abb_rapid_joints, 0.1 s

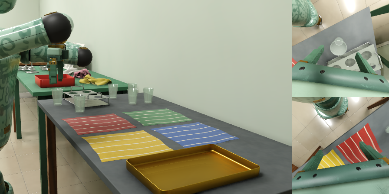R joints 121 2 -83 108 -107 111 -109, 343 61 218, 0 0 -100, 0 100 0, 110. L joints 98 7 81 127 45 126 -12, 235 535 136, 0 1 -100, 23 97 1, 95. Torso joints 217. Base. Camera 611 -1194 400, 7 98 -20, 100 -6 3
T_ROB_R: MoveAbsJ [121.2,1.6,-83.3,107.7,-107.4,111.4,-108.9], vmax, fine, tool0;
T_ROB_R: g_MoveTo 110.0;
T_ROB_L: MoveAbsJ [97.6,7.1,80.8,127.3,44.7,126.1,-11.9], vmax, fine, tool0;
T_ROB_L: g_MoveTo 95.0;
Set_torso [216.6];
Set_base [0.0,0.0,0.0];

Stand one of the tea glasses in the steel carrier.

T_ROB_L: MoveAbsJ [96.2,4.2,81.1,127.5,45.7,126.7,-10.9], vmax, fine, tool0;
Set_base [0.0,0.2,0.0];
